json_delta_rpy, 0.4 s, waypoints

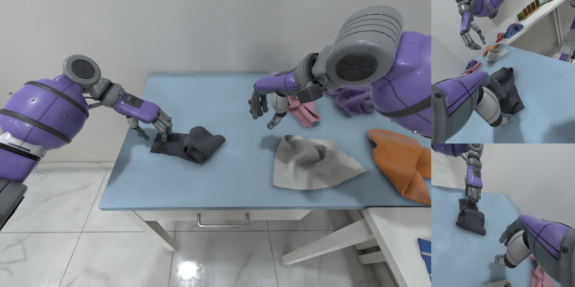R 488 -115 962, 0 -1 -100, 81 58 -1, 28, tips 15 25 124, 21 69 125, 4 69 125, -13 69 121. L 524 179 855, -1 -11 -99, 9 99 -11, 40, tips 15 -19 124, 21 -74 126, 4 -75 125, -13 -75 121. Base. Head 0 52. Camera 174 0 1264, 62 0 -78, 0 -100 0

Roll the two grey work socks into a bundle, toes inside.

{"right": {"thumb": {"thumb_x": 0.1, "thumb_y": -0.6, "thumb_z": 0.1}, "index": {"index_x": 0.1, "index_y": 0.2, "index_z": 0.1}, "middle": {"middle_x": 0.0, "middle_y": -0.1, "middle_z": -0.1}, "ring": {"ring_x": -0.1, "ring_y": -0.2, "ring_z": 0.4}}, "left": {"position": {"x": 0.0, "y": 0.0, "z": -11.5}, "thumb": {"thumb_x": 0.2, "thumb_y": -0.1, "thumb_z": 0.0}, "index": {"index_x": -0.5, "index_y": -0.2, "index_z": 0.1}, "middle": {"middle_x": 0.0, "middle_y": 0.1, "middle_z": 0.0}}, "head": {"pan": 0.0, "tilt": -0.1}}
